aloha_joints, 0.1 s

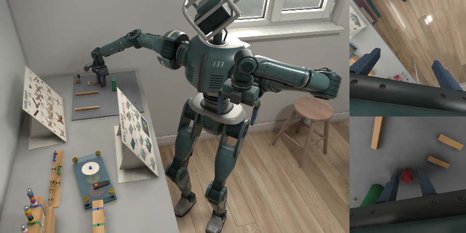R joints 116 114 -145 43 -74 61 -61, 28 -774 813, 0 0 -100, -15 -99 0, 40. L joints 138 57 -104 109 -57 107 -124, 358 260 1249, 0 0 -100, -4 100 0, 110. Torso joints 450. Base. Camera 1192 560 1932, -65 -43 -63, -56 83 2
[2.408, 0.997, -1.812, 1.903, -0.989, 1.867, -2.163, 1.00, 2.025, 1.989, -2.529, 0.759, -1.290, 1.070, -1.063, 0.37, 0.450, 0.000, 0.000, 0.000]

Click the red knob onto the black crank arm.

[2.409, 0.996, -1.812, 1.903, -0.989, 1.867, -2.163, 1.00, 2.027, 1.989, -2.531, 0.757, -1.290, 1.070, -1.064, 0.00, 0.450, 0.000, 0.000, 0.000]
